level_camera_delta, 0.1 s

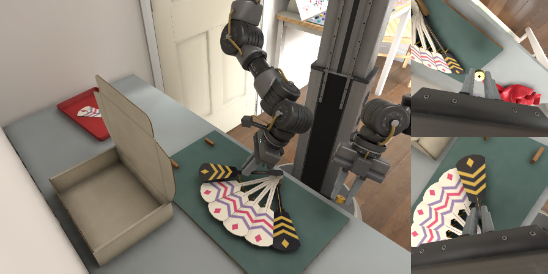R 84 636 609, -50 87 3, 6 0 100, 11. L 297 604 477, -34 88 -32, 87 16 -47, 20. Base. Camera 705, -3 64 77, 100 5 0

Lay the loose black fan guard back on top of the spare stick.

R501501501501500500489 L500500500500500500480 B500500500
